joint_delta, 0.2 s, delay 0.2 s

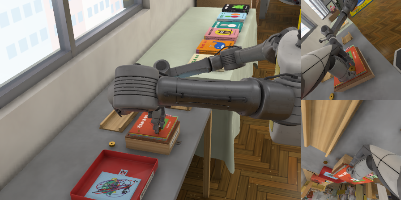R joints 42 51 -50 74 -58 68 -78, 624 -136 68, 0 100 2, -14 2 -99, 0, tips 18 44 132, 18 57 132, 7 48 68, -11 46 60. L joints 96 51 -112 103 -49 23 133, 525 17 100, 0 0 -100, -7 100 0, 16, tips 16 -33 134, 26 -65 135, 7 -65 134, -11 -47 60. Torso joints 651. Base. Camera 139 1069 816, 32 -82 -47, -94 -34 -5

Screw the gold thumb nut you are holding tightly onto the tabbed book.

R500499500499501501499500t505531482i505475486m500499500r500499501 L489494496496495490496485t494486496i498507498m500506498r500501500 B500500500
